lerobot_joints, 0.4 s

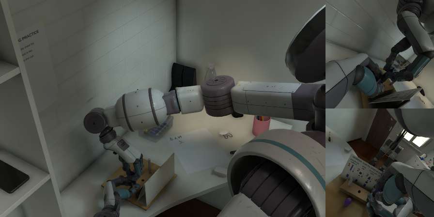R joints 84 -7 -92 45 102 -109 -140, 641 151 127, -3 -2 -100, -97 -25 4, 6, tips 21 42 153, 34 69 154, 9 68 154. L joints 22 43 -34 91 123 -22 -8, 642 152 66, 6 -95 -32, -100 -6 -2, 10, tips 21 -42 153, 33 -71 155, 9 -73 155. Torso joints 550. Base. Camera -236 706 1177, 63 -51 -59, -65 -76 -3
{"right_j1.pos": 84.1, "right_j2.pos": -6.7, "right_j3.pos": -92.4, "right_j4.pos": 44.9, "right_j5.pos": 102.4, "right_j6.pos": -108.8, "right_j7.pos": -139.7, "right_grip.pos": 5, "right_thumb_x.pos": 20.8, "right_thumb_y.pos": 42.3, "right_thumb_z.pos": 152.7, "right_index_x.pos": 33.8, "right_index_y.pos": 69.0, "right_index_z.pos": 154.3, "right_middle_x.pos": 8.9, "right_middle_y.pos": 68.4, "right_middle_z.pos": 154.2, "left_j1.pos": 21.9, "left_j2.pos": 42.8, "left_j3.pos": -33.8, "left_j4.pos": 91.0, "left_j5.pos": 123.1, "left_j6.pos": -22.2, "left_j7.pos": -8.2, "left_grip.pos": 8, "left_thumb_x.pos": 21.2, "left_thumb_y.pos": -41.7, "left_thumb_z.pos": 152.6, "left_index_x.pos": 33.4, "left_index_y.pos": -70.8, "left_index_z.pos": 154.5, "left_middle_x.pos": 8.8, "left_middle_y.pos": -72.8, "left_middle_z.pos": 154.8, "t1.pos": 550.5, "forward.pos": 0.0, "left.pos": 0.0, "turn_left.pos": 0.0}

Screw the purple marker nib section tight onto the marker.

{"right_j1.pos": 79.2, "right_j2.pos": 6.6, "right_j3.pos": -82.6, "right_j4.pos": 59.5, "right_j5.pos": 108.0, "right_j6.pos": -86.7, "right_j7.pos": -96.3, "right_grip.pos": 0, "right_thumb_x.pos": 23.6, "right_thumb_y.pos": 64.4, "right_thumb_z.pos": 144.7, "right_index_x.pos": 31.5, "right_index_y.pos": 57.7, "right_index_z.pos": 149.9, "right_middle_x.pos": 7.9, "right_middle_y.pos": 57.8, "right_middle_z.pos": 148.8, "left_j1.pos": 21.8, "left_j2.pos": 42.7, "left_j3.pos": -33.7, "left_j4.pos": 90.9, "left_j5.pos": 123.2, "left_j6.pos": -22.3, "left_j7.pos": -8.3, "left_grip.pos": 0, "left_thumb_x.pos": 23.4, "left_thumb_y.pos": -63.4, "left_thumb_z.pos": 145.1, "left_index_x.pos": 31.7, "left_index_y.pos": -60.6, "left_index_z.pos": 150.9, "left_middle_x.pos": 7.6, "left_middle_y.pos": -61.3, "left_middle_z.pos": 149.7, "t1.pos": 550.8, "forward.pos": 0.0, "left.pos": 0.0, "turn_left.pos": 0.0}
